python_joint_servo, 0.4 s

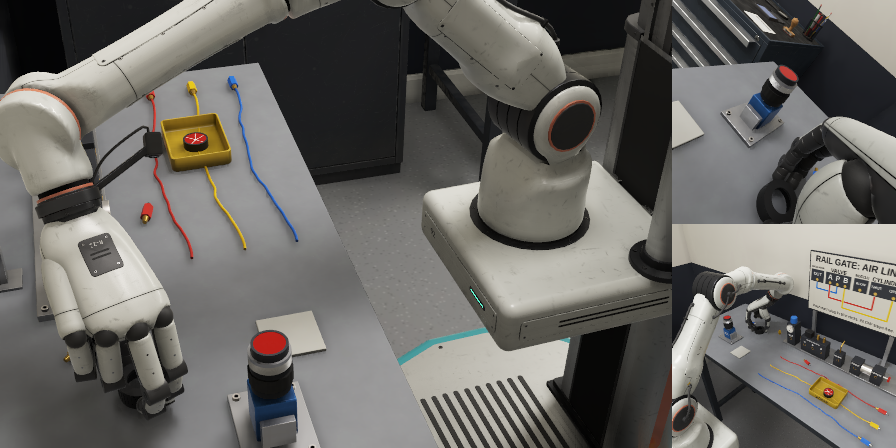R joints -9 38 73 10 92 -136, 645 222 30, 0 -1 -100, -27 96 -1, 48, tips 21 31 176, 34 99 178, 9 101 177, -14 57 94, -30 55 84. Torso joints 361. Camera 677 1017 786, -25 -77 -59, -95 30 0
arm.servo_j([-0.155, 0.668, 1.274, 0.179, 1.602, -2.368])
arm.gripper.move(0.048)
arm.move_thumb(0.021, 0.031, 0.176)
arm.move_index(0.034, 0.099, 0.178)
arm.move_middle(0.009, 0.101, 0.177)
arm.move_ring(-0.014, 0.057, 0.094)
arm.move_little(-0.030, 0.055, 0.084)
torso.move(0.361)

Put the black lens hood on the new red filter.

arm.servo_j([-0.188, 0.669, 1.092, -0.012, 1.938, -2.548])
arm.gripper.move(0.030)
arm.move_thumb(0.024, 0.065, 0.167)
arm.move_index(0.032, 0.080, 0.173)
arm.move_middle(0.009, 0.084, 0.172)
arm.move_ring(-0.014, 0.057, 0.086)
arm.move_little(-0.029, 0.057, 0.077)
